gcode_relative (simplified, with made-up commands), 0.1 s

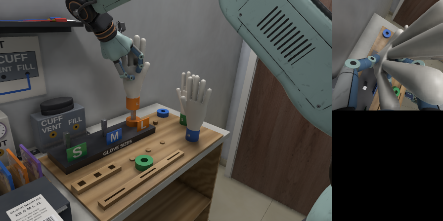R 579 -178 231, -7 -60 -79, -99 12 0, 26, tips 0 -27 147, 14 10 144, -16 10 144. Camera 83 372 424, 50 -77 -40, -82 -57 7

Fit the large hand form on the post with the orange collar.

G91 G1 X-1.1 Y-0.1 Z-1.7 A0.0 B0.0 C0.0 S11.0
M100 (thumb) 0.0 2.1 -0.7
M100 (index) 1.3 0.4 0.6
